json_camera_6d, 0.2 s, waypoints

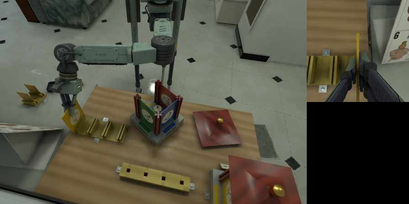R -358 41 704, -15 91 38, -98 -20 10, 3. Base. Camera 724, 2 -61 -79
{"arm": {"position": [-0.358, 0.041, 0.704], "rotation": [-0.161, 0.355, -0.921, -0.976, -0.196, 0.095], "gripper": 0.003}, "base": [0.000, 0.000, 0.000]}

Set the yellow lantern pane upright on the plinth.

{"arm": {"position": [-0.358, 0.038, 0.700], "rotation": [-0.162, 0.355, -0.921, -0.976, -0.196, 0.096], "gripper": 0.000}, "base": [0.000, 0.000, 0.000]}
